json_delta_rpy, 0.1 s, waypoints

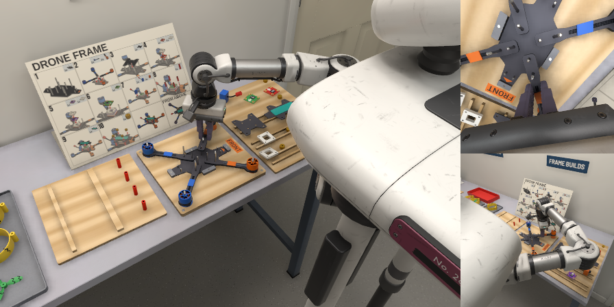R 681 62 47, 0 -1 -100, 70 71 0, 14. Base. Camera -48 486 800, 58 -41 -70, -56 -83 2

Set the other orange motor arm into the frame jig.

{"arm": {"position": {"x": -0.3, "y": 0.0, "z": -7.9}, "rotation": {"roll": -0.2, "pitch": 0.0, "yaw": -0.3}, "grip": 0.00}, "base": {"forward": -0.4, "left": 0.0, "turn_left": 0.0}}
